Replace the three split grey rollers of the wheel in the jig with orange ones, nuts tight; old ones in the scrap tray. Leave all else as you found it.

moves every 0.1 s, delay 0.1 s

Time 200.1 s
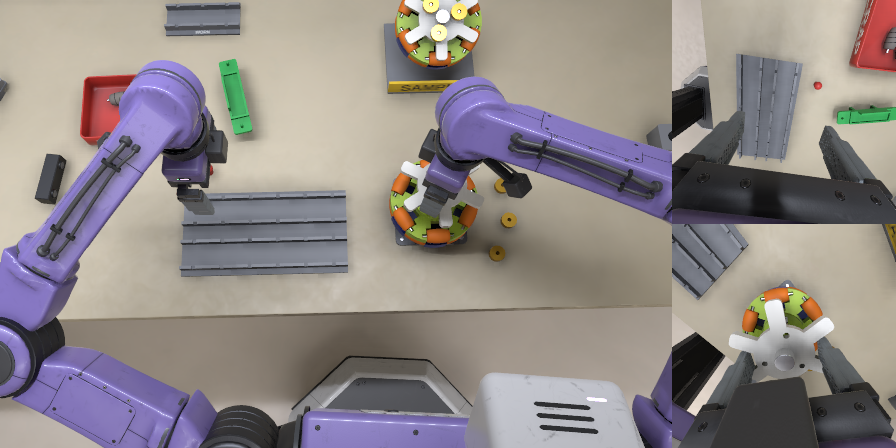C574 R536712324500600500546500589082e610655285 L448701324501600501501499600094e402677261

L485499498
hold
hold
hold
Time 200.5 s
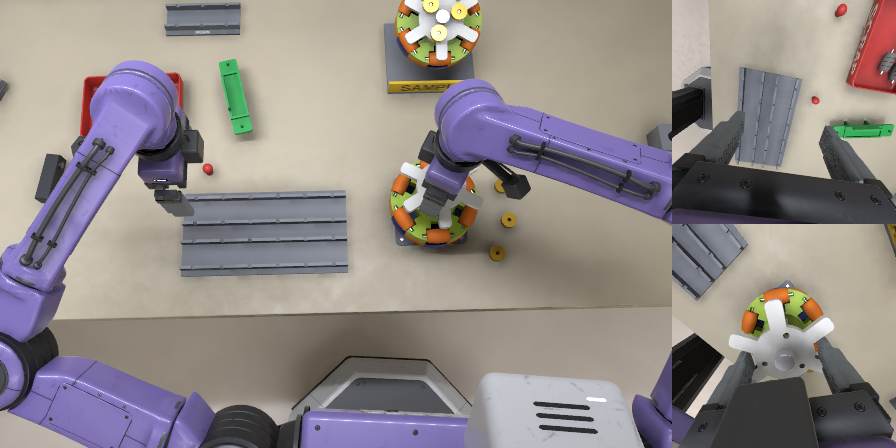C574 R536712324500600500546500589082e611656285 L442701323500600500497500600094e400677257

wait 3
R501500500
R501502499500501500500
R500504499
R500505500
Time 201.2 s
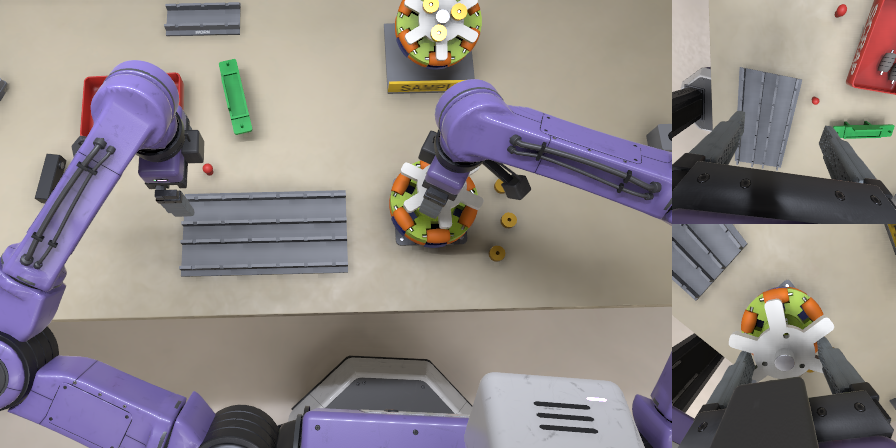C574 R536713324500600500546500589082e611656285 L442701323500600500497500600094e400677257

R500506500
R500507500
R500507500
R500506500
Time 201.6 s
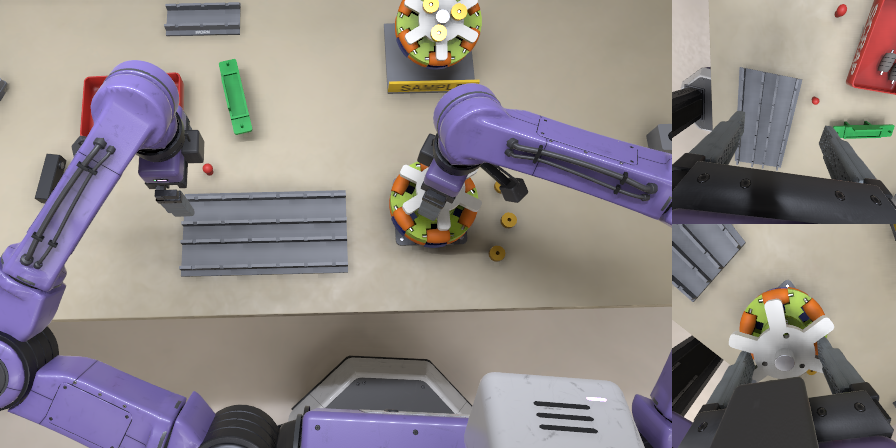C574 R536715324500600500547500588082e611657286 L442701323500600500497500600094e400677257

R500506500
R500506500
R501507500
R501507499
